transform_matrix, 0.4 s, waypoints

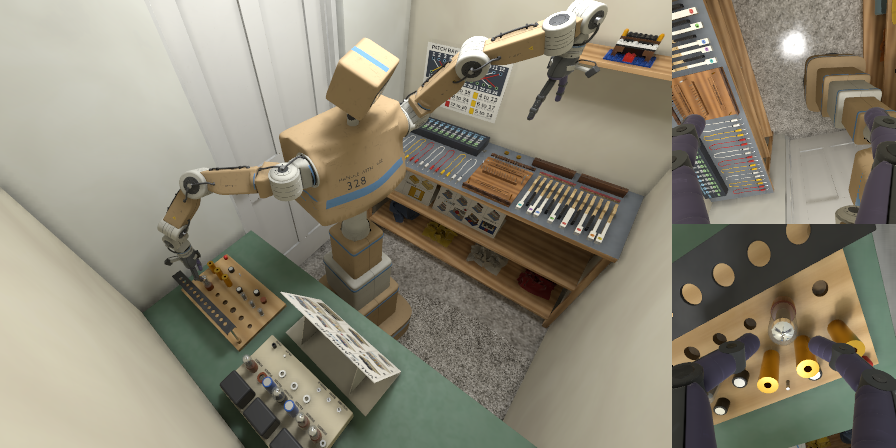R -243 -640 132, 0 0 -100, -95 33 0, 40, tips 0 -28 146, 0 28 147. L 387 436 696, 0 0 -100, 0 -100 0, 126, tips 0 75 146, 0 -74 147. Base. Camera 740 -588 1227, -56 37 -74, 61 79 -7
right matrix: -0.325 -0.946 0.001 -0.243 -0.946 0.325 -0.002 -0.640 0.002 -0.002 -1.000 0.132; gripper: 0.040; thumb: 0.000 -0.028 0.146; index: 0.000 0.028 0.147
left matrix: 1.000 -0.001 0.002 0.387 -0.001 -1.000 0.002 0.436 0.002 -0.002 -1.000 0.696; gripper: 0.126; thumb: 0.000 0.075 0.146; index: 0.000 -0.074 0.147
base: 0.000 0.000 0.000

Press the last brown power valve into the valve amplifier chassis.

right matrix: -0.326 -0.945 0.000 -0.242 -0.945 0.326 -0.003 -0.640 0.002 -0.001 -1.000 0.131; thumb: 0.000 -0.028 0.145
left matrix: 1.000 -0.001 0.002 0.387 -0.001 -1.000 0.002 0.435 0.002 -0.002 -1.000 0.696
